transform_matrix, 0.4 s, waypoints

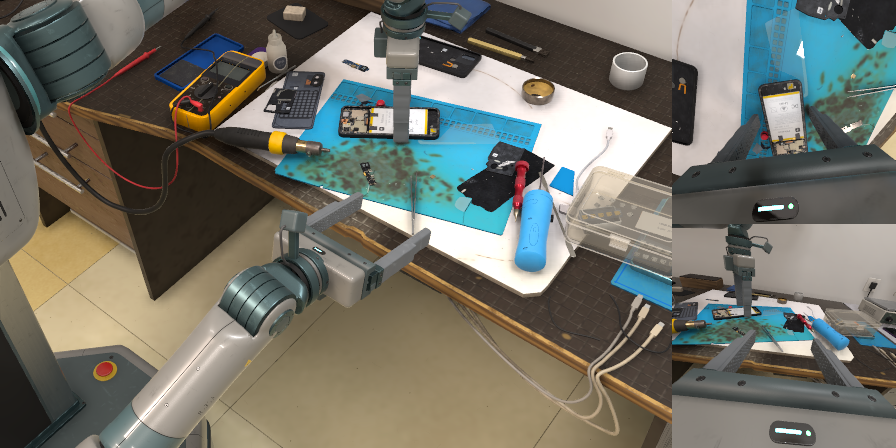R 461 424 84, 1 97 -26, 100 -2 0, 104. L 307 677 31, 0 0 -100, 55 -84 0, 92. Camera 937 -229 921, -46 52 -72, 78 62 -4
right matrix: 0.006 1.000 0.015 0.461 0.259 -0.016 0.966 0.424 0.966 -0.002 -0.259 0.084; gripper: 0.104
left matrix: 0.838 0.546 -0.002 0.307 0.546 -0.838 -0.003 0.677 -0.004 0.001 -1.000 0.031; gripper: 0.092

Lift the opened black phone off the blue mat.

left matrix: 0.838 0.546 -0.002 0.307 0.546 -0.838 -0.003 0.676 -0.003 0.001 -1.000 0.025
